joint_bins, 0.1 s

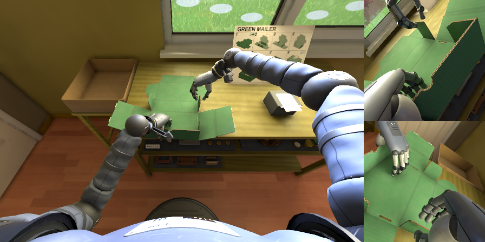R joints 84 24 -100 57 128 -59 -62, 620 -88 84, -8 1 -100, 14 99 0, 22, tips 15 28 124, 21 65 125, 4 65 125, -12 66 121, -28 67 109. L joints 10 13 -26 118 13 -80 8, 471 82 15, 4 -1 -100, -91 42 -5, 64, tips 16 -8 124, 21 -88 125, 5 -84 124, -12 -82 122, -28 -84 109. Torso joints 604. Base. Head 0 54. Camera 117 0 586, 59 0 -81, 0 -100 0

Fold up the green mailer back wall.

125 128 129 128 127 130 127 40 128 129 128 128 127 128 128 127 128 128 127 128 128 127 128 128 128 128 128 128 128 128 130 128 130 128 128 127 128 128 128 128 128 128 128 128 128 128 128 128 128 128 128 128
